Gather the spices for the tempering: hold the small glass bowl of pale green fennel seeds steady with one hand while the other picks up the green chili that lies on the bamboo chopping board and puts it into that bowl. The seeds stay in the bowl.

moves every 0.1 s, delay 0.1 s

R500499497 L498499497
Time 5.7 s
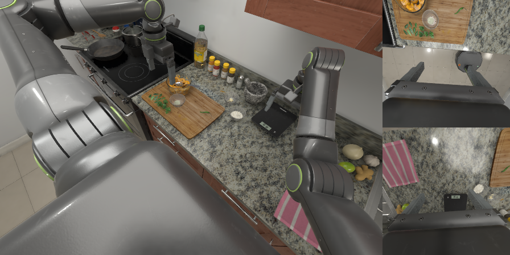C554 R583612341500600500430500572110e566584274 L475593376500600500570500428110e409537343

L499503505502499498500
L502509517505497495500
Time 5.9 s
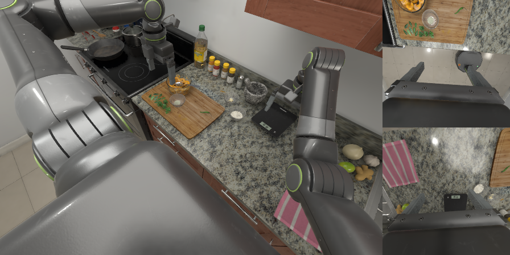C554 R583612340500600500430500572110e566584274 L475594378501600501570500429110e409538343

L504517527506496492500
L505524536508495491500
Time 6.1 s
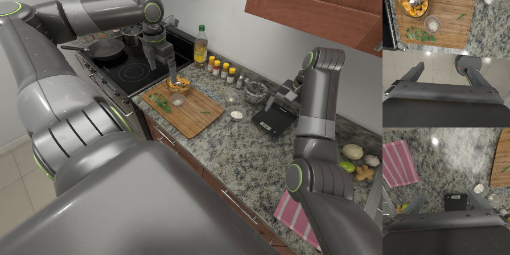C554 R583612341500600500430500572110e566584274 L476597384507600505572499431110e408544344

L504530539508493491500
L503533537508493492500
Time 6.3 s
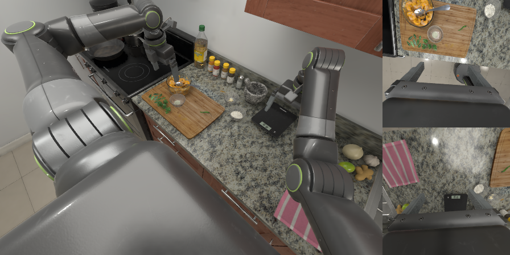C554 R583612340500600500430500572110e566584274 L477604393513598511576497435110e409555345

R500499498 L502536533508493493500
L502538529507493494500
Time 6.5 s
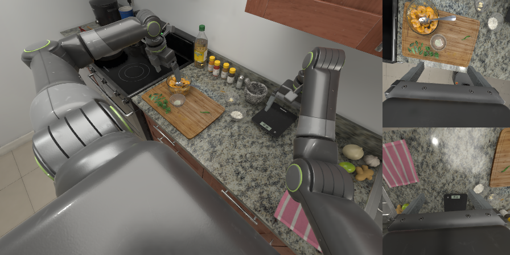C554 R583612340500600500430500572110e566584274 L478613401518597517579496438110e411565344

L501541525506493496500
L501544521506494498500
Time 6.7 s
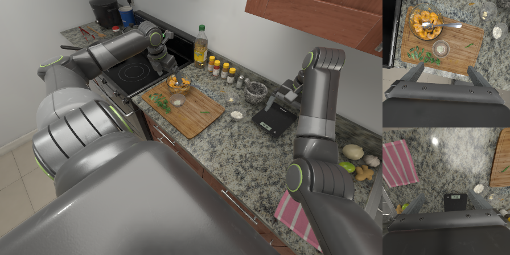C554 R583612340500600500430500572110e566584274 L478622407520595522582496443110e414575343

L501546516505494499500
L502547511504495500500
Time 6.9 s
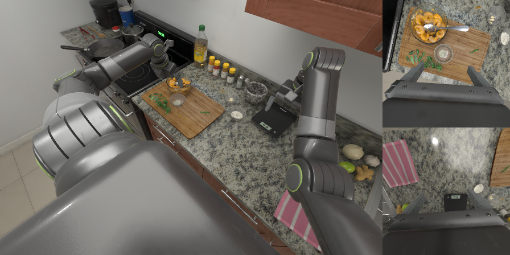C554 R583612340500600500430500572110e566584274 L478633411520594526584497446110e418585342

L502543506502496501500
L503536501502497501500
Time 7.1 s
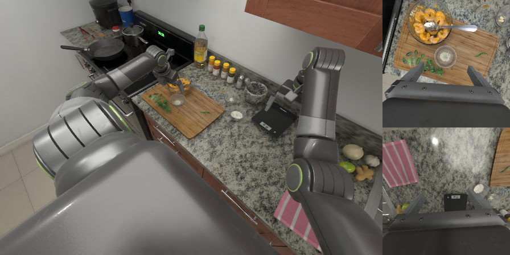C554 R583612340500600500430500572110e566584274 L479643413519594528586498449110e422593340

L503526499502498501500
L502517498
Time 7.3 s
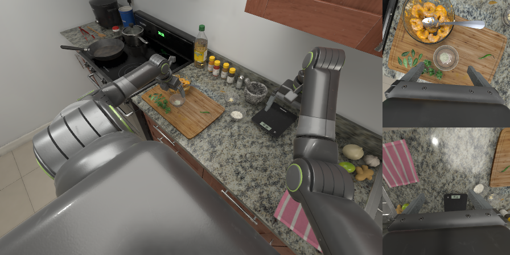C554 R583612340500600500430500572110e566584274 L479649413518594529587499450110e425597338

L501509498
hold
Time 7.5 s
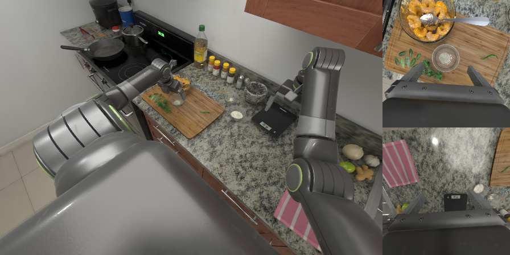C554 R583612341500600500430500572110e566584274 L479652413517594530587500450110e426599338

hold
hold
hold
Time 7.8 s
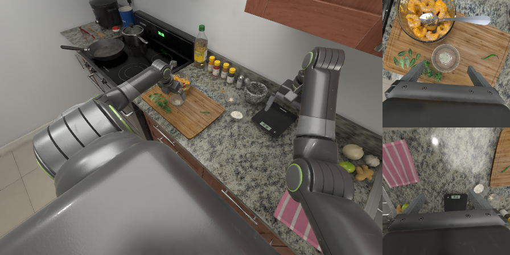C554 R583612341500600500430500572110e566584274 L480652413517594530587500450110e426599338

hold
L500497497
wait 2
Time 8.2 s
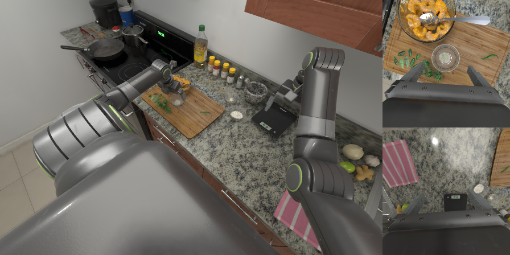C554 R583612341500600500430500572110e566584274 L480652413517594530587500450110e425599338

hold
L502508502500499501500
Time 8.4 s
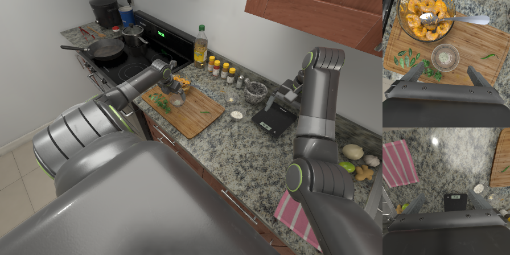C554 R583612341500600500430500572110e566584274 L480652413517594530587500450110e425599338

L504517505
L505521507
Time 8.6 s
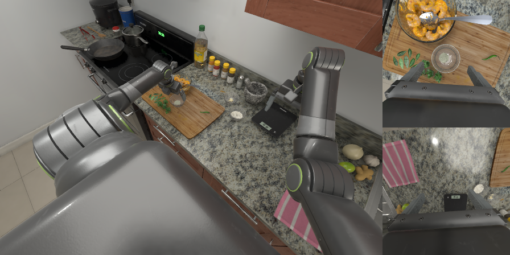C554 R583612341500600500430500572110e566584274 L480656415516594530587500451110e429602338

L505520507
L504518505
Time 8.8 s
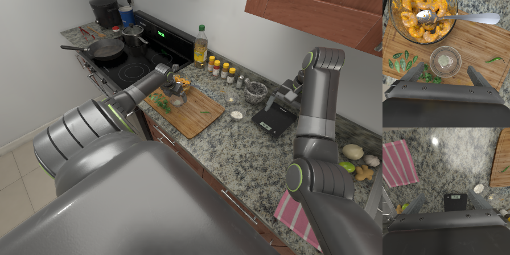C554 R583612341500600500430500572110e566584274 L481661416516594529587500451110e433604338

R499499497 L503515504
L502512502
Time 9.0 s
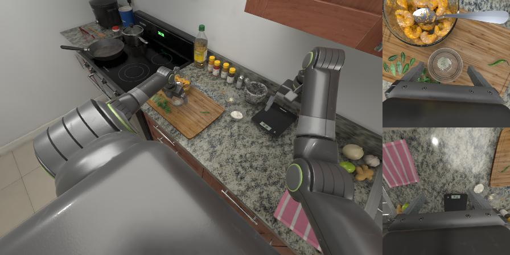C554 R583612340500600500430500572110e566584274 L482665418516594530587500451110e436606338

L501508501
L500504500
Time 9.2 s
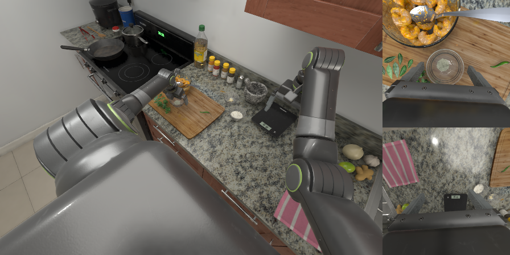C554 R583612340500600500430500572110e566584274 L483667418516594530587500451110e438606338

L500500499
hold
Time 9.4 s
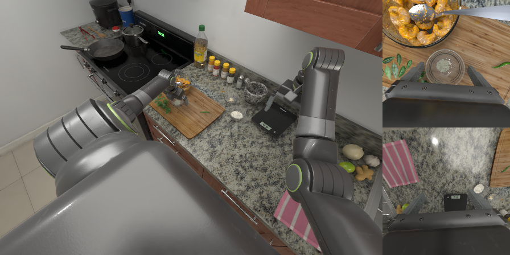C554 R583612340500600500430500572110e566584274 L483667419516594530587500451110e438607338

L500498498500500500492
hold
hold
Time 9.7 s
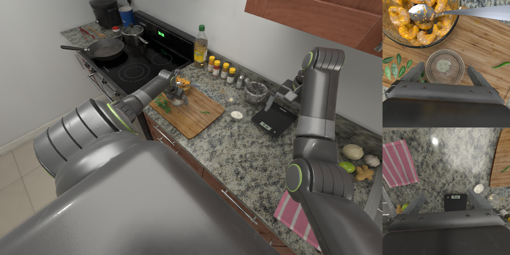C554 R583612340500600500430500572110e566584274 L483667419516594530587500451107e438607338

L500499498500500500492
L500499498500500500492
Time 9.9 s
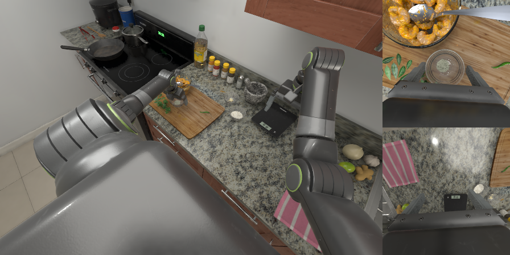C554 R583612340500600500430500572110e566584274 L483667419516594530587500451099e438607338

L500498498500500500492
L500498499500500500492
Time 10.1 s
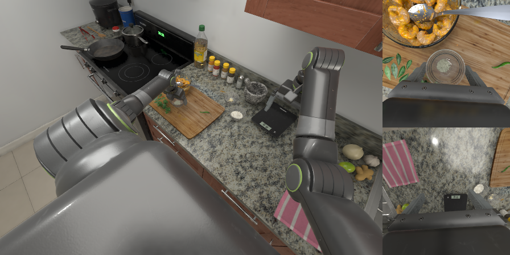C554 R583612340500600500430500572110e566584274 L483668419516594529587500451091e438607338

L500498499500500500492
hold
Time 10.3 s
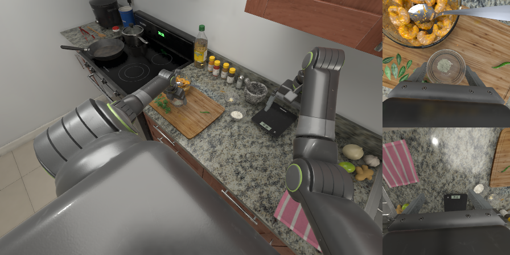C554 R583612340500600500430500572110e566584274 L483668419516594529587500451090e438607338

L500498498501500500492
hold
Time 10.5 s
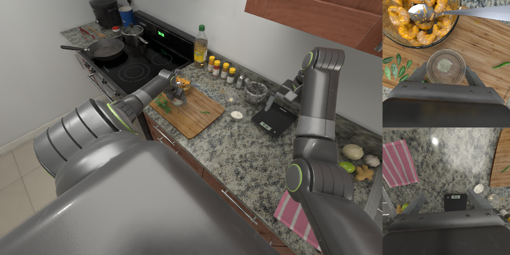C554 R583612340500600500430500572110e566584274 L483667419516594530587500451090e438607338

hold
hold
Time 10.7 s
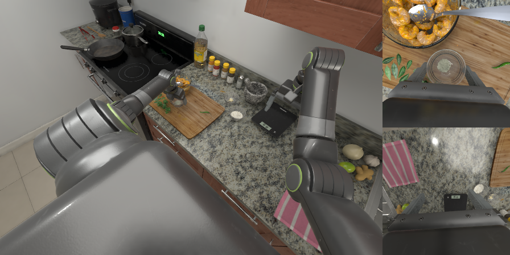C554 R583612340500600500430500572110e566584274 L483667419516594530587501451090e438607338

hold
hold
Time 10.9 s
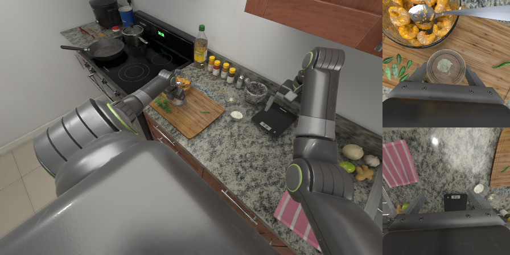C554 R583612340500600500430500572110e566584274 L483667419516594530587501451090e438607338

R500502497501503504500 L500487496
R500505496502507508500 L501476494
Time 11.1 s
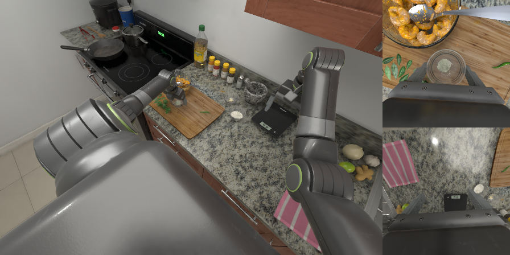C554 R583613340497600500432498573110e567584273 L483666418516594530587501451090e437606338

R501507496503510512500 L507473490500501500500
R502508496503512514500 L515475486500503500500
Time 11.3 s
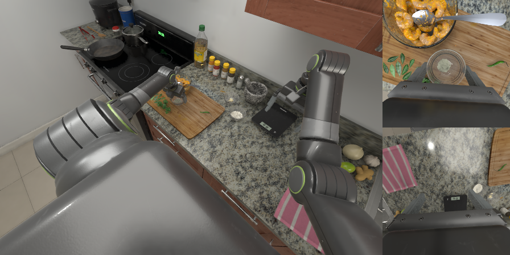C554 R583614340489599503438491578110e570586272 L484660416516594530587501450090e435605338

R502509496503513516500 L523480483500504500500
R502509496503513516500 L529485480500505500500
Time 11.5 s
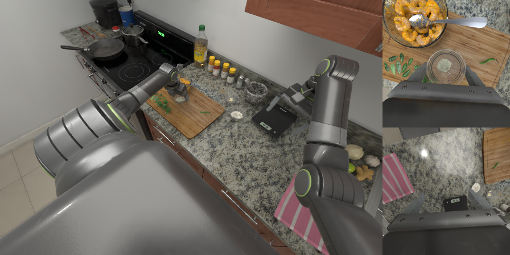C554 R583617340477597506448482583110e574588270 L489656413517594529585501448090e435605338

R502509497503513516500 L535490478500506499500
R501509497503513516500 L537493478500506499500
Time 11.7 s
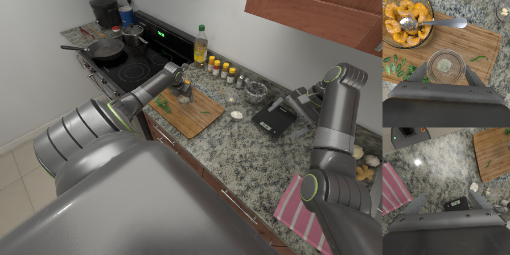C554 R584619340467594511459475588110e577590268 L496653409519594528583500444090e438607337

R501508497503513515500 L537495477500506500500
R502508497503513515500 L537495477500506500500
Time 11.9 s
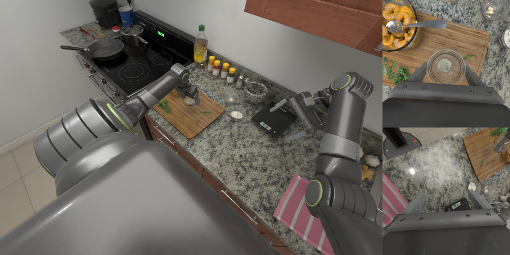C554 R584621339457589517472469591110e579593265 L505653404520594527580500440090e443611336

R502508497504513516500 L537495477500506500500
R503508497504513516500 L537495476500506500500
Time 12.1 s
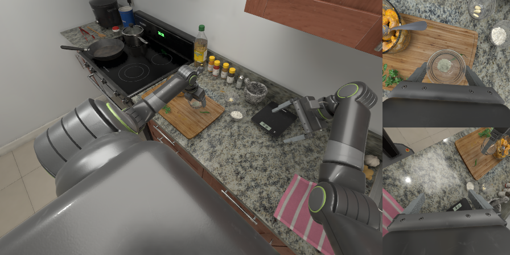C554 R584623339449582524485464592110e581596261 L513652399521594526577500437090e449614334

R503507498503513515500 L538494476500507499500
R503507498503513515500 L538495477500507499500
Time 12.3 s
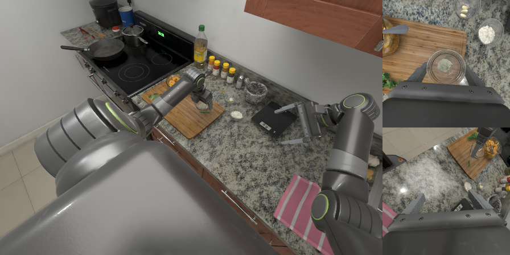C554 R585625339442575532499461592110e583599258 L521651394523594525574500433090e455617332

R503507498503513516500 L537495478500506500500
R503507498503513516500 L537495477500506500500
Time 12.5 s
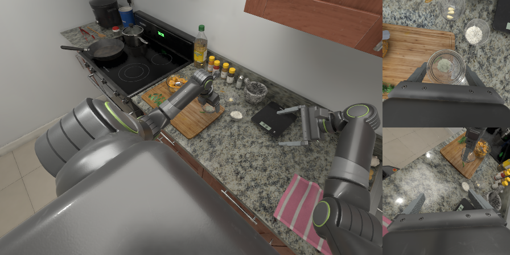C554 R586627339437567539513459590110e584602254 L530650390524594524571500429090e463620330

R504507497503513515500 L538495476500506500500
R504507497504513515500 L537495476500506500500
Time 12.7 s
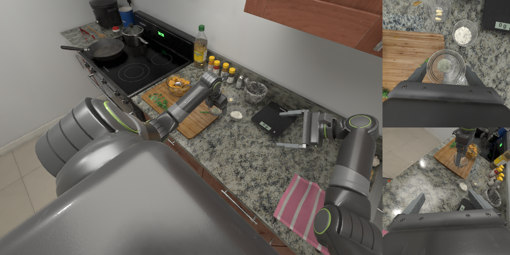C554 R587628339434558547527460587110e584606251 L538649385525594523567500426090e470622327

R504507498504513516500 L537495477500506500500
R504507498503513516500 L537494477500506500500
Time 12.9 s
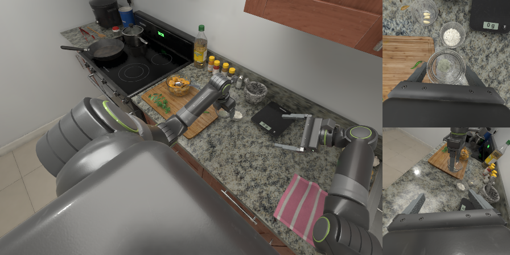C554 R588630339433548556541462583110e584610247 L546648380526594522564500423090e478623324

R505507498503513515500 L537495477500507500500
R506507498503513515500 L537495477500507499500
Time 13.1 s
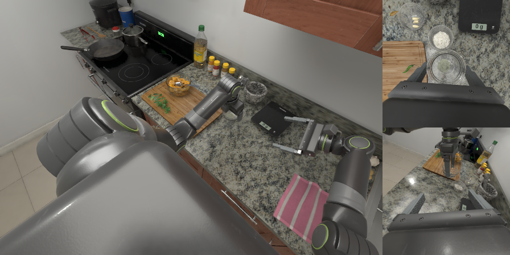C554 R589632339434539564553466577110e583613244 L555648375527594520559500420090e486623321

R506506498503513516500 L537495476500506499500
R506507498503513516500 L537495476500506500500
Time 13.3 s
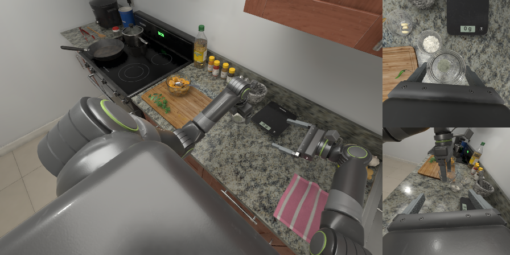C554 R590634339436530571565471571110e582616240 L563647370529594519555500417090e493623318

R506507498503513515500 L537494477500506500500
R506506498504513515500 L536495478500506500500
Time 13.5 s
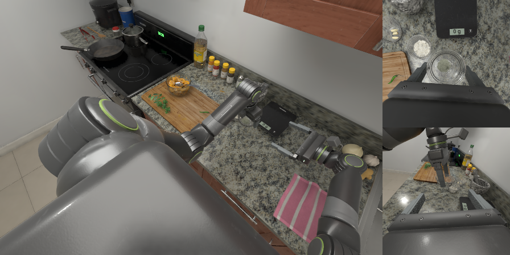C554 R592636339441521578575478563110e581618237 L571646365529594517551500414090e500621315

R506506498503513515500 L534495479500506499500
R505507497503512514500 L531495480500505499500
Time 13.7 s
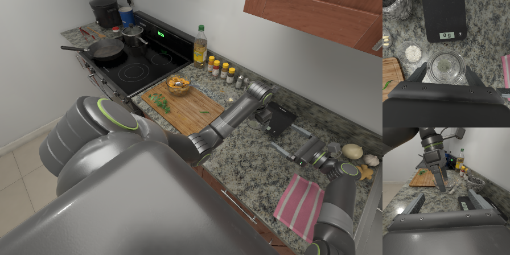C554 R594637339447512584583486554110e578621235 L579645361530594516547500412090e506619312

R504506498503510512500 L526496483500504500500
R504504498502509510500 L522497485500504500500
